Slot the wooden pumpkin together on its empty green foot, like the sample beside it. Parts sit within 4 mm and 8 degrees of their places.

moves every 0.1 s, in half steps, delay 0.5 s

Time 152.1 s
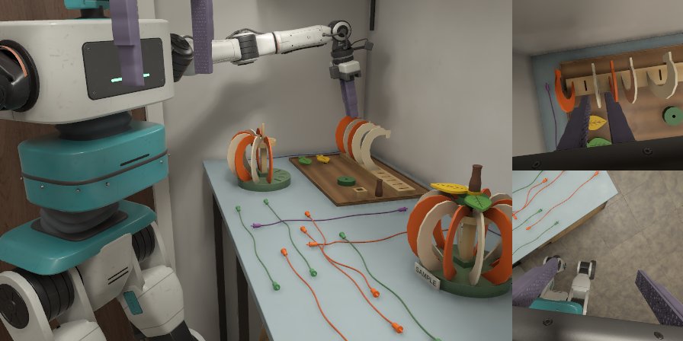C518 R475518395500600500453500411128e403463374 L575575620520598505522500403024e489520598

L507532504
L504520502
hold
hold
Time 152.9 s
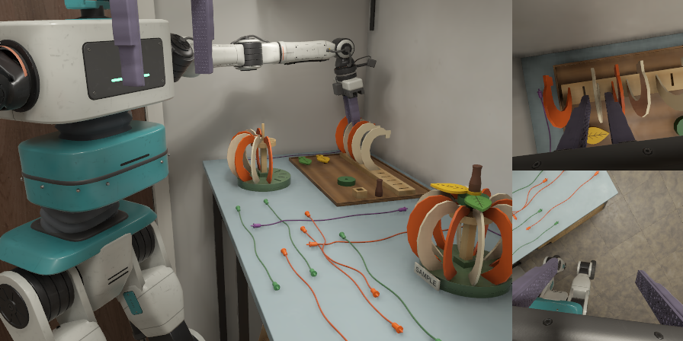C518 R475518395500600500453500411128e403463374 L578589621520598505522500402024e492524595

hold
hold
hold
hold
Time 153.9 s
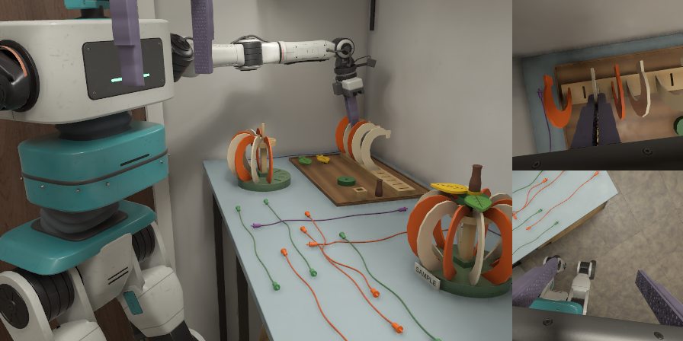C518 R475518395500600500453500411128e403463374 L578588621520598505522500402003e492524595

L470476492502526505500
L456480485502536505500
L429486477503558508500
L402490468502578510500e418428531
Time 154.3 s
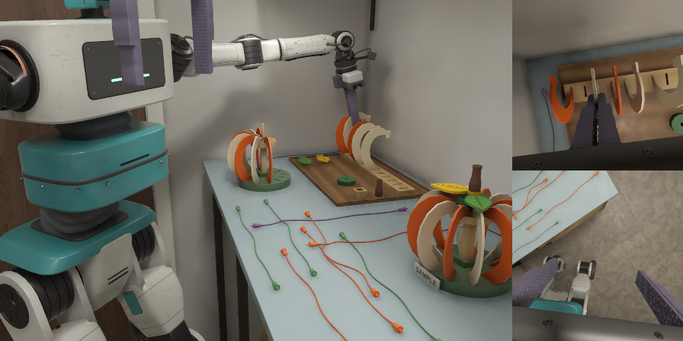C518 R475518395500600500453500411128e403463374 L578582621520598505521500402003e493523595

L389496459499590511500e411434523
L384502455497596510500e412450517
L382504454496598509500e414464512
L382504454495598506500e416476508
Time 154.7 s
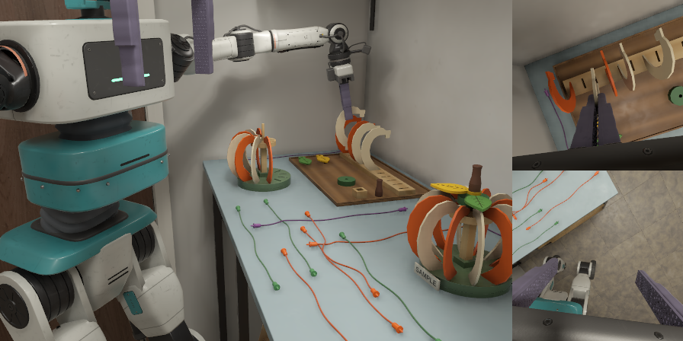C518 R475518395500600500453500411128e403463374 L567577618517599502489504401003e482513601

L384504455493598505500e420486505
L386504456492598503500e423494503
L392504456488592501500
L404504460487584500500
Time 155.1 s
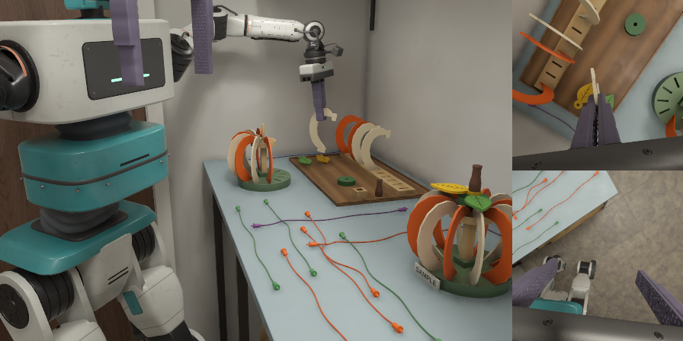C518 R475518395500600500453500411128e404463374 L543577609509599493428501431003e462501605

L432508471489564499500
L461514483492542498500
L483510494496522500500
hold
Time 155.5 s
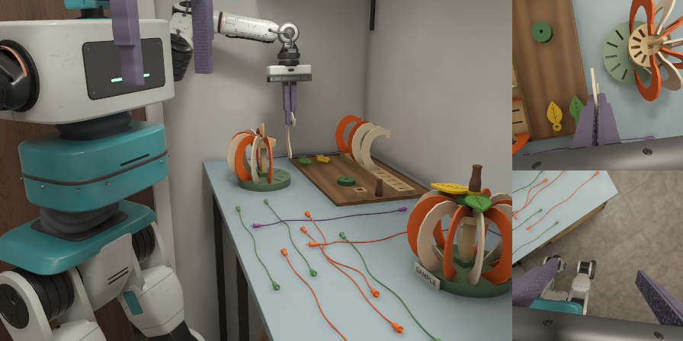C518 R475518395500600500453500411128e403463374 L521578601500599486401499487003e449499606

L502500501
hold
hold
hold
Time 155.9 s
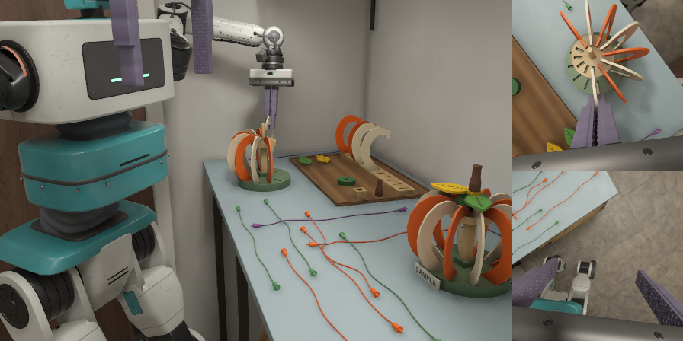C518 R475518395500600500453500411128e403463374 L507580595494598480405500530003e438500606

L501502498
L500504496
L501508494
L502508492503500499500
L502508492
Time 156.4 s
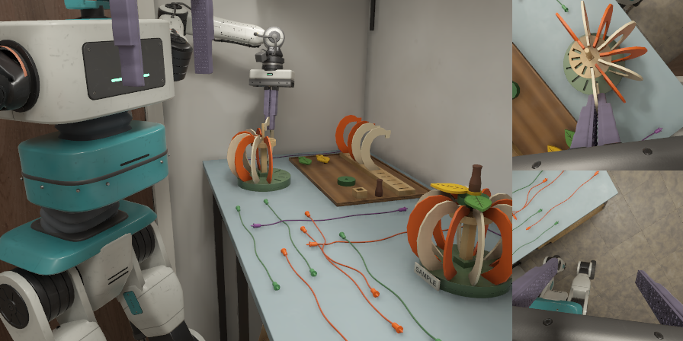C518 R475518395500600500453500411128e403463374 L508580596494598480405500530003e438500606

L500508496
L500512500
L502512501
L500512500
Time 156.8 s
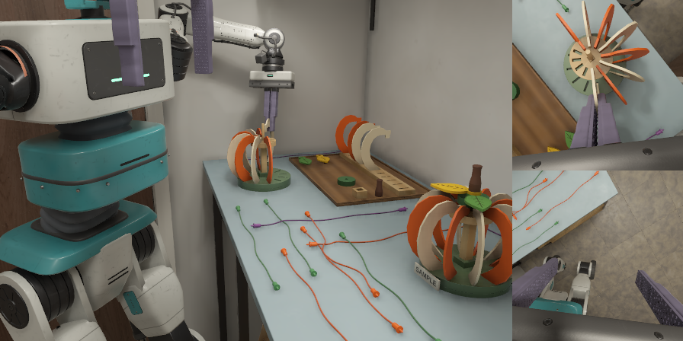C518 R475518395500600500453500411128e403463374 L508581594494598480405500530003e438500606

L500510500
L500510500
L502512501
L502514501
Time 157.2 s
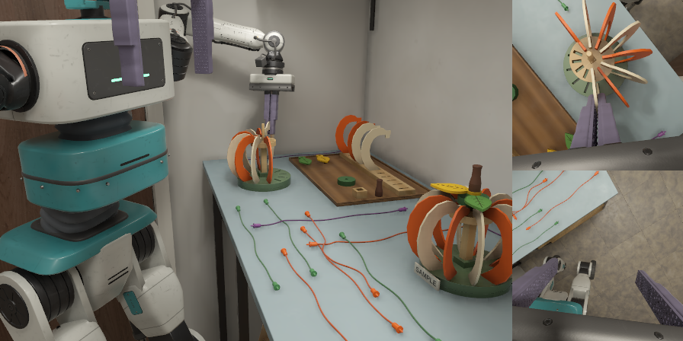C518 R475518395500600500453500411128e403463374 L508583594494598481405500530003e439500606

L502512501
L500510500
hold
hold
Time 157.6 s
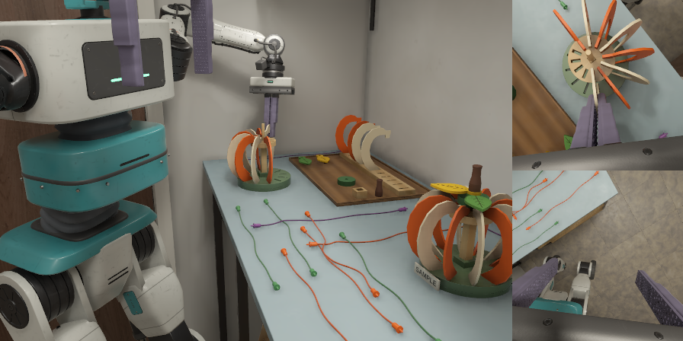C518 R474518395500600500453500411128e403463374 L508586594494598481405500530003e440501606

L502502501500500500517
hold
hold
hold
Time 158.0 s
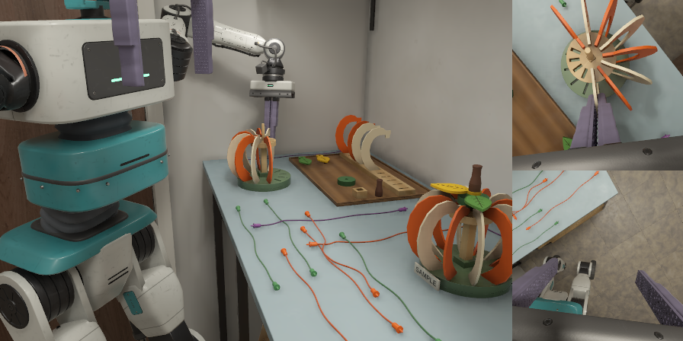C518 R474518395500600500453500411128e403463374 L508588593494598481405500530003e440501606

hold
hold
L499498502
L500480504
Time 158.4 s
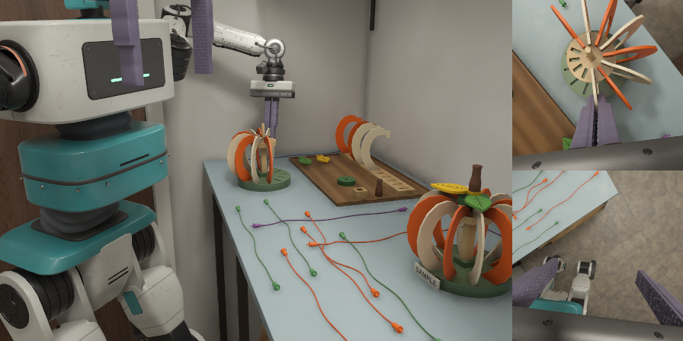C518 R474518395500600500453500411128e403463374 L508588594493598481405499530003e440501606

L503458508e492498498
L504448511500498500500e492498498
L505450512502494501500
L518460518504482502500
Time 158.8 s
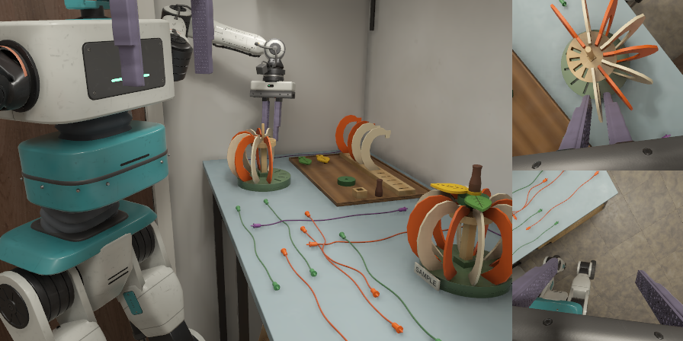C518 R475518395500600500453500411128e403463374 L508588594494598481405500530020e440501606

L532474525506464501500
L559488540507440499500
L584494556510420498504
L597498565509408495500
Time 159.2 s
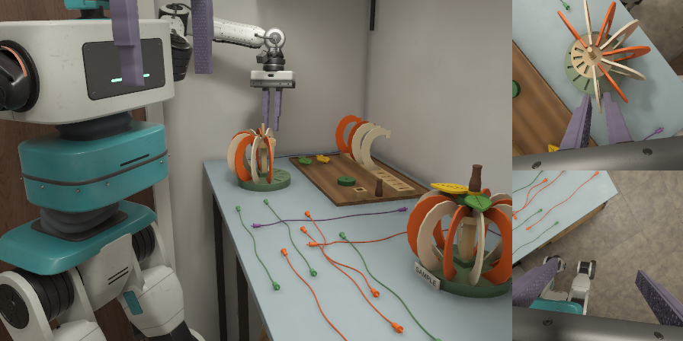C518 R474518395500600500453500411128e403463374 L509578596494598481404500528020e439500606

L601500567508404493500
L600500569504402491500e560514500
L602500570503402488500
L602500570500404487500
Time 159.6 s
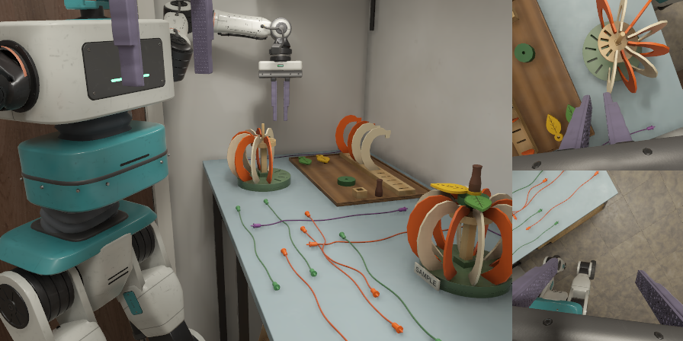C518 R474518395500600500453500411128e403463374 L521574604501599486401499486020e446498606

L603498568497404483500
L599498566494408481500
L592500563494414481500
L570506548493432483500
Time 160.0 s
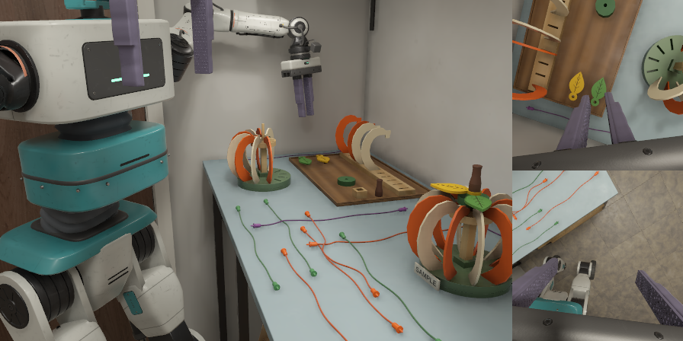C518 R474518395500600500453500411128e403463374 L543574619514599495436505424024e461500605

L545512531495452488500
L525508517499474493500
hold
hold
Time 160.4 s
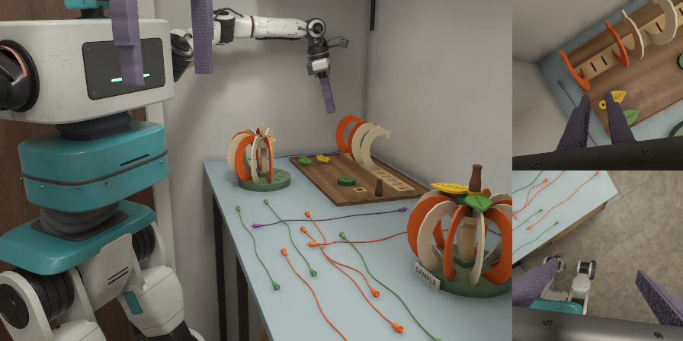C518 R475518395500600500453500411128e403463374 L562573631525597502492504400024e473505604

hold
L505516503
L512532503
L514544503
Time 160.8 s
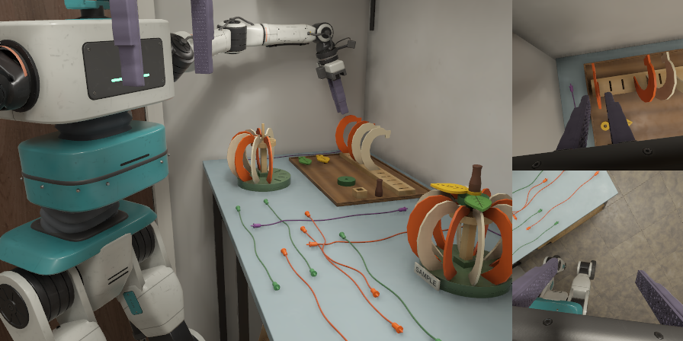C518 R475518395500600500453500411128e403463374 L570575637530595507522500403024e481512601

L513544504
L512540503
L512532503
L506518501
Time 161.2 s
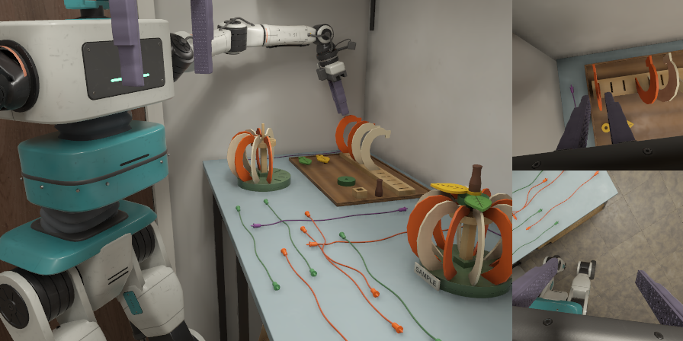C518 R474518395500600500453500411128e403463374 L571578637530595507522500403024e482512601

hold
hold
L500500500500500500476
hold
